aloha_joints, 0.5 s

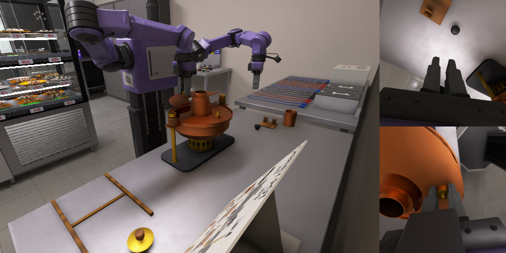R joints 119 33 79 126 -39 -96 -157, 333 -48 246, 0 0 -100, -100 -10 0, 21. L joints 146 73 37 118 71 103 32, 430 341 222, 1 0 -100, 46 -89 0, 14. Torso joints 726. Base. Camera 970 -562 455, -70 59 -41, 65 76 -2
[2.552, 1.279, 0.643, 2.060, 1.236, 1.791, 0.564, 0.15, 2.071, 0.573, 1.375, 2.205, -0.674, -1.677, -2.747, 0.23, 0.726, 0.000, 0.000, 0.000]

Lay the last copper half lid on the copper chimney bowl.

[2.553, 1.279, 0.643, 2.060, 1.235, 1.792, 0.564, 0.15, 1.996, 0.559, 1.317, 2.234, -0.822, -1.600, -2.738, 0.00, 0.726, 0.000, 0.000, 0.000]
